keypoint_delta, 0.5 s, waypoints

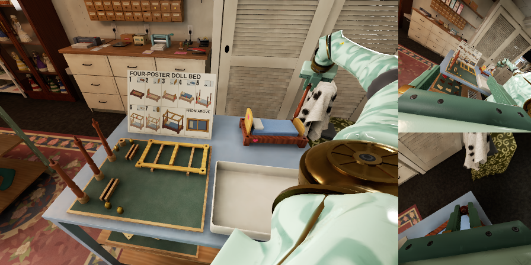R 474 316 682, 22 87 43, 89 0 -46, 18. L -479 177 -198, 21 14 97, 92 -36 -15, 110. Base. Head -48 40. Camera 545, 0 64 77, 100 0 0

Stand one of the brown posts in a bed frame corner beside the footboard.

R500510501515501491484501507 L500500500 B500500500
